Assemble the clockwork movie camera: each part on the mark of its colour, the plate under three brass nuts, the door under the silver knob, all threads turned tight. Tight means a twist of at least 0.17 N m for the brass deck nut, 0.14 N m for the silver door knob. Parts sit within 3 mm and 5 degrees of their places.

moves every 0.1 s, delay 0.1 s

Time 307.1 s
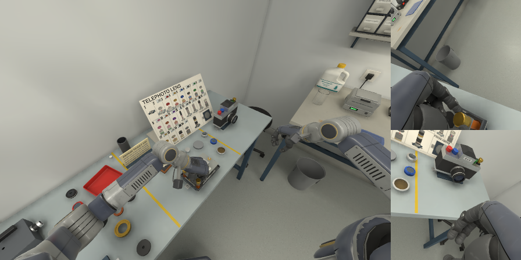C545 R584627352500600500473500596021t514529624i523564625m507565625r490540566l479539560e619584254 L501656330500600500402500482009t514471624i516440626m507455571r491459563l478460557e420619277

Lt496488498i504511497
Lt497487498i504512497
Lt498487498i502512497
Lt500487498i501512496
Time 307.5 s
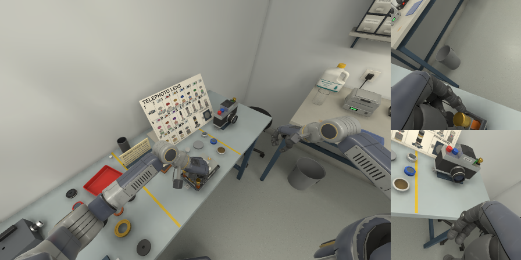C545 R584627352500600500473500596021t514529624i523564625m507565625r490540566l479539560e619584254 L501656330500600500402500482005t506469625i524444626m507455571r491459563l478460557e420619277

Lt496496500i502503500
Lt495499500i503500500
Lt495501500i504498500
Lt499503499i502496499
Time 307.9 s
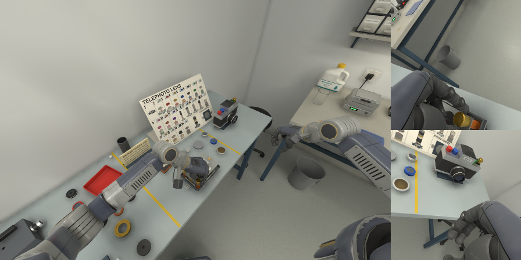C545 R584628352500600500473500596021t514529624i523564625m507565625r490540566l479539560e619584254 L501656330500600500402500482003t501467625i529445626m507455571r491459563l478460557e420619277

Lt504506500i496493500
Lt511508500i489492500
Lt514506500i486494500
Lt511502499i491499499
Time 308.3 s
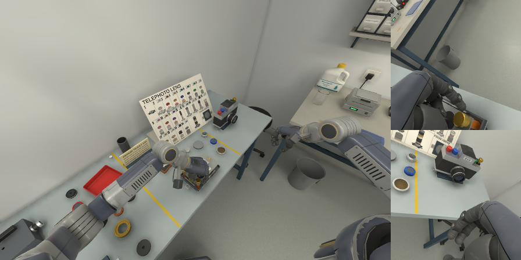C545 R584627352500600500473500596021t514529624i523564625m507565625r490540566l479539560e619584254 L501656330500600500402500482014t510475625i519436626m507455571r491459563l478460557e420619277

Lt506496499i496505499
Lt502490498i500511498
Lt501488498i502512498
Lt498490499
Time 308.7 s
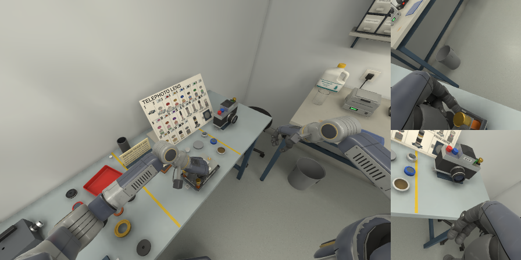C545 R584628352500600500473500596021t514529624i523564625m507565625r490540566l479539560e619584254 L501656330500600500402500482009t516472624i516440626m507455571r491459563l478460557e420619277

Li502510497
L499500499t497490498i503510497
Lt496489498i503511497
Lt496488498i504511497
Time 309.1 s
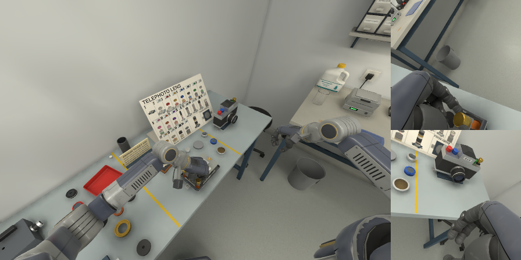C545 R584627352500600500473500596021t514529624i523564625m507565625r490540566l479539560e619584254 L501656330500600500402500482008t513471625i518441626m507455571r491459563l478460557e420619277

Lt496487498i503512497
Lt498487498i503512497
Lt499487498i501512497
Lt501487498i500512497
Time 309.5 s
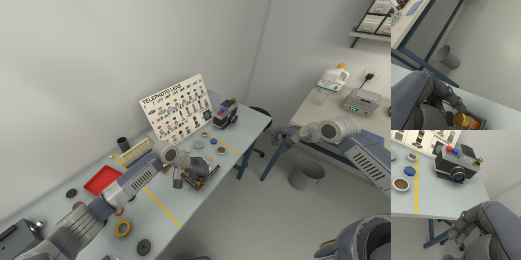C545 R584627352500600500473500596021t514529624i523564625m507565625r490540566l479539560e619584254 L501656330500600500402500482004t505468625i525444626m507455571r491459563l478460557e420619277

Lt496498499i503501499
Lt495501499i505498499
Lt496502500
Lt502506500i499495500
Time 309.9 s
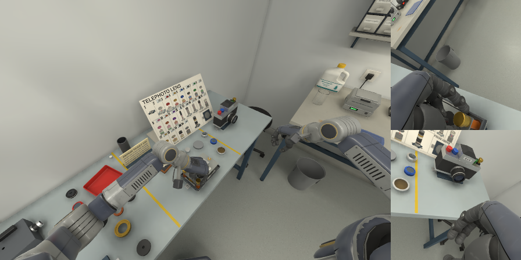C545 R584628352500600500473500596021t514529624i523564625m507565625r490540566l479539560e619584254 L501657330500600500402500482003t500468624i530444625m507455571r491459563l478460557e420619277

Lt509508500i492493500
Lt514507500i486493500
Lt513504500i489497500
Lt508498500i494502500
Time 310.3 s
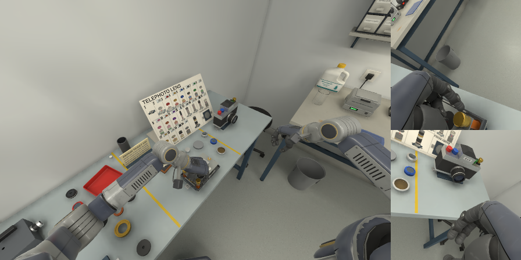C545 R584627352500600500473500596021t514529624i523564625m507565625r490540566l479539560e619584254 L501656330500600500402500482015t513475624i517436626m507455571r491459563l478460557e420619277

Lt503492499i499508499
Lt501488498i501512498
Lt498490498i501511498
hold
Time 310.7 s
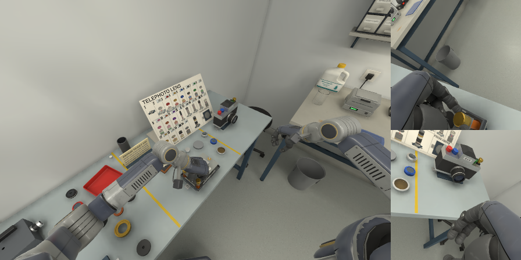C545 R584627352500600500473500596021t514529624i523564625m507565625r490540566l479539560e619583254 L501656330500600500402500482009t515472624i516440626m507455571r491459563l478460557e420619277

Lt497490498i502510497
Lt497489498i504510497
Lt496488498i505511497
Lt496487498i504511497
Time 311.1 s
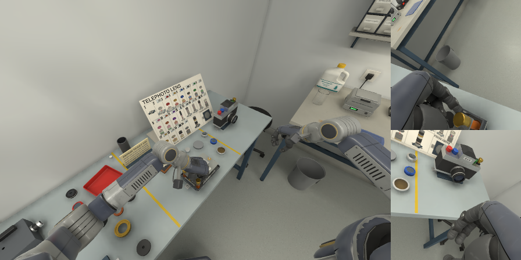C545 R584627352500600500473500596021t514529624i523564625m507565625r490540566l479539560e619583254 L501656330500600500402500482008t512471625i519441626m507455571r491459563l478460557e420619277

Lt497487498i503512497
Lt499487498i502512496
Lt500487498i500512496
Lt496497499i502502499
